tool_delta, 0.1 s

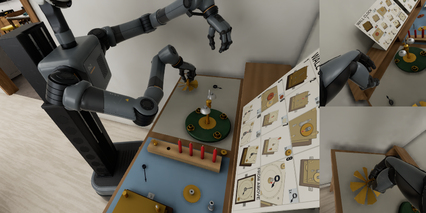R 84 552 839, 0 100 0, 95 0 33, 6, tips 17 35 124, 24 56 124, 6 59 125, -13 42 57. L 217 344 748, 0 100 -2, -63 1 78, 29, tips 17 -24 124, 26 -69 124, 6 -70 124, -13 -40 67. Base. Camera 629, -9 66 75, 99 14 0

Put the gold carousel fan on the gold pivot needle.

R491494479500500500494t501510497i500497499m500493497r500500500 L500500500500500500501t500500500i500501500r500500499 B500500500
